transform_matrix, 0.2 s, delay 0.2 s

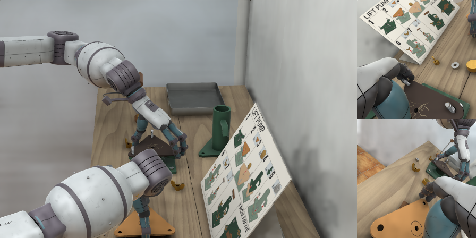R 702 -251 28, 6 5 -100, -5 100 4, 119, tips 21 -25 144, 30 141 147, 6 142 147. L 757 85 58, 7 3 -100, -84 54 -4, 119, tips 21 20 147, 30 -136 148, 6 -139 148. Base. Camera 671 -1567 944, 8 90 -43, 100 -9 1
right matrix: -0.997 -0.052 0.063 0.702 -0.049 0.998 0.045 -0.251 -0.065 0.042 -0.997 0.028; gripper: 0.119; thumb: 0.021 -0.025 0.144; index: 0.030 0.141 0.147; middle: 0.006 0.142 0.147
left matrix: -0.536 -0.842 0.067 0.757 -0.842 0.538 0.027 0.085 -0.058 -0.042 -0.997 0.058; gripper: 0.119; thumb: 0.021 0.020 0.147; index: 0.030 -0.136 0.148; middle: 0.006 -0.139 0.148
base: 0.000 0.000 0.000

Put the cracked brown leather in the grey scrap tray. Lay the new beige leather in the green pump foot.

right matrix: -0.997 -0.052 0.063 0.702 -0.049 0.998 0.045 -0.251 -0.065 0.042 -0.997 0.026; thumb: 0.021 -0.022 0.147; index: 0.030 0.134 0.151; middle: 0.006 0.136 0.151
left matrix: -0.535 -0.841 0.075 0.759 -0.842 0.538 0.030 0.085 -0.065 -0.047 -0.997 0.057; thumb: 0.021 0.020 0.148; index: 0.030 -0.133 0.151; middle: 0.006 -0.134 0.152
